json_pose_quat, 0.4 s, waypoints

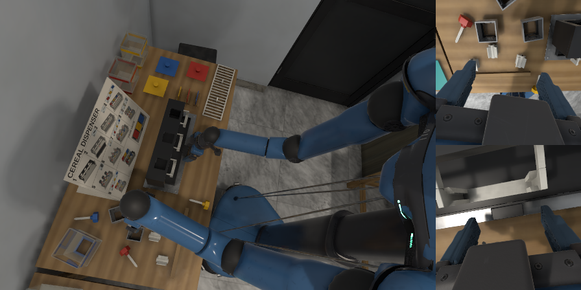R 520 -148 40, 34 8 -94, 23 -97 0, 94. L 539 204 254, 0 0 -100, 0 -100 0, 94. Base. Camera 421 258 1179, -1 -39 -92, -90 -39 18
{"right": {"position": [0.520, -0.148, 0.040], "rotation": [0.018, -0.978, -0.113, -0.176], "gripper": 0.094}, "left": {"position": [0.539, 0.204, 0.254], "rotation": [0.000, 1.000, 0.000, -0.001], "gripper": 0.094}, "base": [0.000, 0.000, 0.000]}

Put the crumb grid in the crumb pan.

{"right": {"position": [0.482, -0.186, 0.070], "rotation": [0.017, -0.978, -0.113, -0.174]}, "left": {"rotation": [0.000, 1.000, 0.000, 0.000]}}
